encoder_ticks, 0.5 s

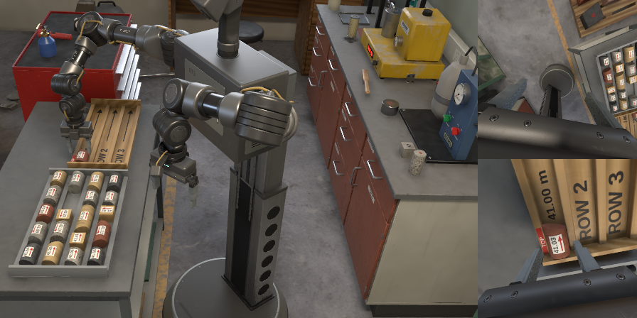R joints 83 72 -121 104 -53 -11 63, 371 -511 901, 1 0 -100, -83 56 0, 59. L joints 133 39 -111 135 -71 28 -155, 385 246 1242, 0 0 -100, 34 -94 0, 110. Torso joints 877. Base. Camera 880 1124 2128, -50 -62 -61, -80 59 5
2987,2862,674,3227,1444,1926,2769,59,3565,2489,784,3588,1238,2371,287,110,877,0,0,2048

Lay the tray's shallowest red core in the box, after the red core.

3017,2775,695,3323,1379,1889,2573,59,3566,2490,785,3590,1238,2371,288,110,877,0,0,2048
